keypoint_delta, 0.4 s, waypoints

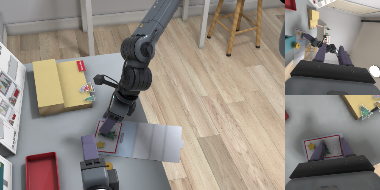R -95 889 905, -44 90 6, 13 0 99, 52. L -104 670 601, -22 0 98, 0 -100 0, 41. Camera 911, 1 65 76, 100 -2 0

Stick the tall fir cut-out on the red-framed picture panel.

R501499500499499501499499501 L500500500
